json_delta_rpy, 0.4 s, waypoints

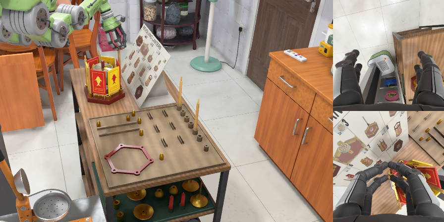R 592 122 239, 22 -37 -90, -86 -51 0, 0, tips 18 -7 146, 18 6 146, -18 9 147, -18 -9 147. L 373 469 168, 0 0 -100, 89 -46 0, 126, tips 18 74 147, 18 -74 147, -18 -74 147, -18 74 147. Base. Camera -231 -1422 1028, 49 67 -56, 82 -56 4

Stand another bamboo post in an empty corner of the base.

{"right": {"position": {"x": -2.6, "y": 7.5, "z": -7.6}, "rotation": {"roll": 0.4, "pitch": 0.3, "yaw": 0.0}, "thumb": {"thumb_x": 0.0, "thumb_y": 1.8, "thumb_z": -0.8}, "index": {"index_x": 0.0, "index_y": -3.1, "index_z": -1.5}, "middle": {"middle_x": 0.0, "middle_y": -5.1, "middle_z": -2.0}, "ring": {"ring_x": 0.0, "ring_y": 5.1, "ring_z": -2.0}}, "left": {"position": {"x": -0.3, "y": -1.0, "z": 0.5}}, "base": {"forward": 0.1, "left": 0.0, "turn_left": 0.0}}
